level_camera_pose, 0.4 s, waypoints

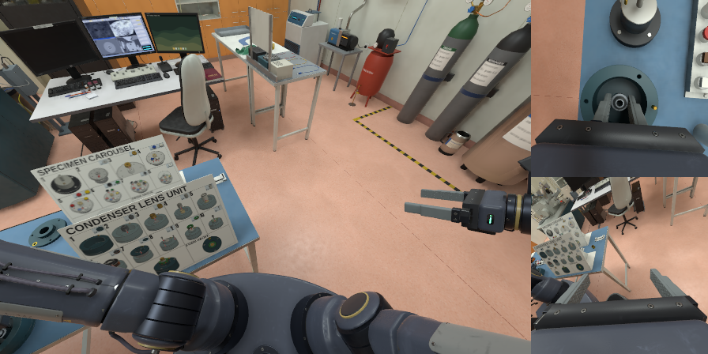R 360 363 230, -60 58 55, 79 32 52, 110. L -765 700 -14, -30 94 -16, -46 0 89, 29. Base. Camera 727, 0 77 64, 100 0 0
R590591308440558555579532552110 L309675247470594484454500589029 B500500500

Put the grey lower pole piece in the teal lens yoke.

R574599320435558550573529562072 L309673246470594485455500589040
